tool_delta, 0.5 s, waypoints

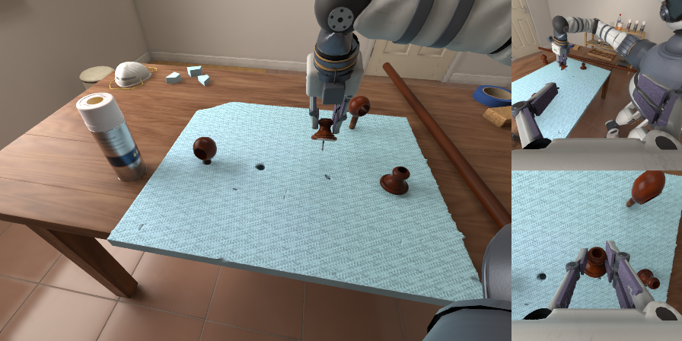R 147 283 424, 17 94 30, 98 -13 -15, 29. L -204 88 99, 94 25 24, 27 -9 -96, 120. Camera 403, 0 71 70, 100 0 0

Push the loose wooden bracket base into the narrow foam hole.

R463526487468541542471 L500500500
